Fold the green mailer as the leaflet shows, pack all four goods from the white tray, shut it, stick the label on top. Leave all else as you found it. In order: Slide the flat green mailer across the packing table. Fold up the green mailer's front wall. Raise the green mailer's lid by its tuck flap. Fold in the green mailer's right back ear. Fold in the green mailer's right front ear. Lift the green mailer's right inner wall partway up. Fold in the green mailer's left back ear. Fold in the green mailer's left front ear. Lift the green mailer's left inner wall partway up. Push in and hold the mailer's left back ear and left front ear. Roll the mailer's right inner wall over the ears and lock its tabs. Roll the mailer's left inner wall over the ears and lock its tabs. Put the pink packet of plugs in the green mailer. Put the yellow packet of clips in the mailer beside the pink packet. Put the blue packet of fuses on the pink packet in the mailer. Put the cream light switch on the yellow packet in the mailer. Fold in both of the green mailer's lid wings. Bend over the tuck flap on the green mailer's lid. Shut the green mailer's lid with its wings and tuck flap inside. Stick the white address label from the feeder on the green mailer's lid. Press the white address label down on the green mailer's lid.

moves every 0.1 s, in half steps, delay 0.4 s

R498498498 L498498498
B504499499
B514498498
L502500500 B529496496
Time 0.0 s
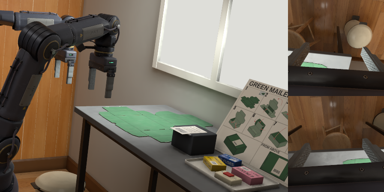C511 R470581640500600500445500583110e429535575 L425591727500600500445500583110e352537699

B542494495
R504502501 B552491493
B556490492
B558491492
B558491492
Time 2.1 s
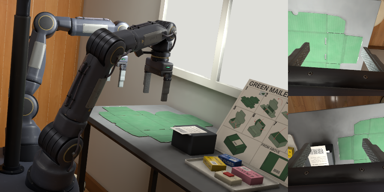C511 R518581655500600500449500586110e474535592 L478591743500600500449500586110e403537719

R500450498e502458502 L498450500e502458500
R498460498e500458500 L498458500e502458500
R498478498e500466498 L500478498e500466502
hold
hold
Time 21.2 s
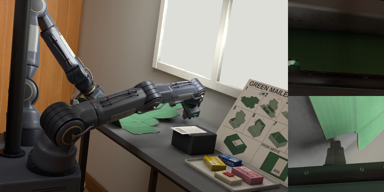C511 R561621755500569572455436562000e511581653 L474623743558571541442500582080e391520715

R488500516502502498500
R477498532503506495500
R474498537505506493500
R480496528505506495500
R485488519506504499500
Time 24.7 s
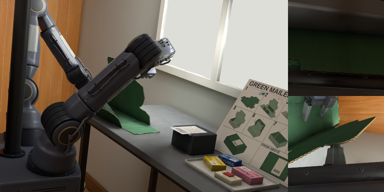C511 R499574728456557569466418547000e503538613 L474623743558571541442500582080e392520715

R582540553507514491500 L496522503486500527500
R574532518500510490500 L496522503483500529500
R570524472492506489540 L497524505481500534500e545508527
R563518427480500487540 L496524503481500534500
R558528399469496485540 L496524503479500534500
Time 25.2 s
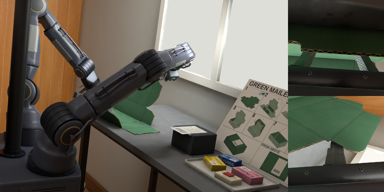C511 R526579745468557576466418547000e509552631 L474623743545583532442500582080e392520714

R541538382459492482540 L498522502485500523500
R523546370448488482540
R498560389442488481540 L498520502500500502500
R477582421438488482540
R462596466449490488539 L496520503500500502500
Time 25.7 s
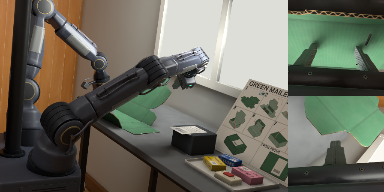C511 R544586735477569569459429557006e511555632 L474624743521597515443500582080e400522720

R460598503466494491500
R467586520483498495500
R473568521491500497500
R484540513
R493514505
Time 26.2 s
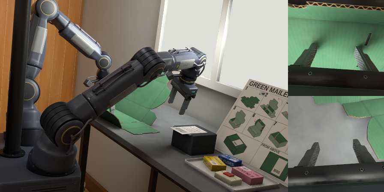C511 R543605711484595526444470577078e507549632 L474624743517598512443500582080e402522720

hold
hold
hold
hold
hold
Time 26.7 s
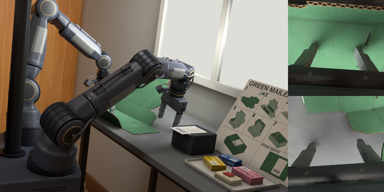C511 R538620715487598518443478579088e506552638 L474624743517598512443500582080e402522720

hold
R486500488503500495500e499480472
R472500478508502489500
R465498473512504484500
R463500474515506479500
R457502475516506477500
R456500477516506475500
R458500479516506475500
R457502483514506475500
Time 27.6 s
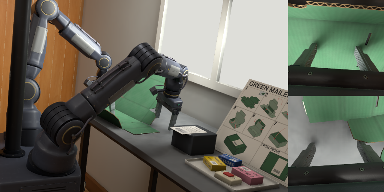C511 R533620712494597523443478579088e504544629 L474624743517598512443500582080e402522720

R455502487509504478500
R456502493497500484500
R458504501488500490500
R459506511483500497500
R461506521480498501500
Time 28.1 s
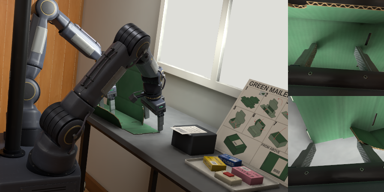C511 R522620706518591538443478579088e491530618 L474624743517598512443500582080e402522720

R462510531479496506500
R470512537481498507500
R482504535485498509500
R491500522
hold
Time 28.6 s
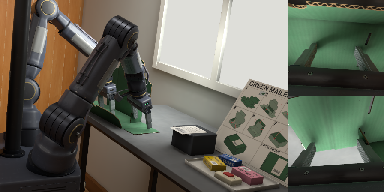C511 R512620707525592531442489581087e483527623 L474624743517598512443500582080e402522721

R498500500498500500500
hold
hold
hold
hold
